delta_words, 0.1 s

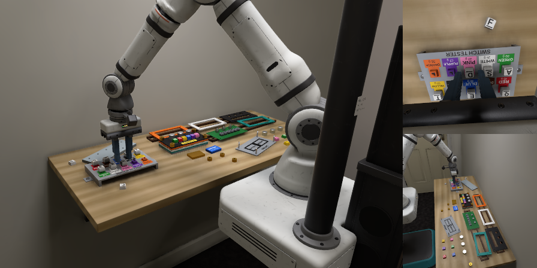R -226 443 897, 0 100 0, -78 0 -62, 28. Camera 498, 1 37 93, 100 -3 0

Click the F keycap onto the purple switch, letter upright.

R right 4 up 19 near 24 ccw 12
